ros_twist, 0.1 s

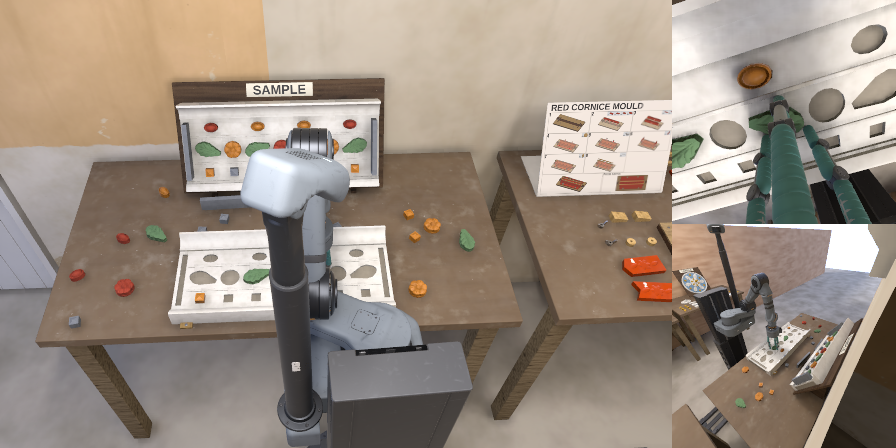R 404 112 47, 0 0 -100, 40 -91 0, 57. Base. Camera -488 156 1314, 64 -7 -76, -9 -100 2

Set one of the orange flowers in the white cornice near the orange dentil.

twist: {linear: {x: -0.001, y: 0.002, z: 0.042}, angular: {x: 0.02, y: 0.01, z: -0.07}}
gripper: {position: 0.065}
cmd_vel: {linear: {x: 0.000, y: 0.000}, angular: {z: 0.00}}
